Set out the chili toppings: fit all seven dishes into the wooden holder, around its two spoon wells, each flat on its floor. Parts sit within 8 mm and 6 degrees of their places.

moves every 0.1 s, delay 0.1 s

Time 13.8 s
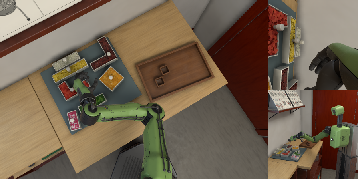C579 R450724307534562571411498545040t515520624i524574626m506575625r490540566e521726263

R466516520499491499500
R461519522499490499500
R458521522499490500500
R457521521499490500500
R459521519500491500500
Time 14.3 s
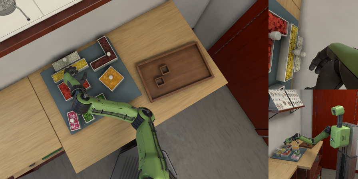C579 R433733317525563573405500532040t515520624i524574626m506575625r490540566e508731258

R463520515500492500500
R469516511500493500500
R476512508501494500500
R486507504
hold
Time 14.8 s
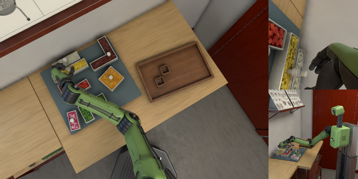C579 R415742325516564575402501520040t515520624i524574626m506575625r490540566e493731254

hold
hold
R500512498500499500500t500505500i500494499m500496500
R500524497499498501500
R500526498i500494499m500496500
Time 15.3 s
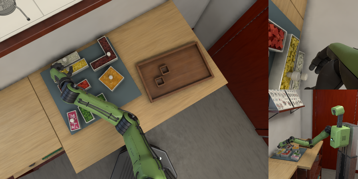C579 R414746325514564576402500518035t515522624i524571625m506573625r490540566e494732252

R500519499500499500500t500503500i500496500m500496500
R500510499500499500500t500503500m500496500
Ri500497500m500496500
R500500500t500503500i500496500m500496500
Rt500503500m500496500
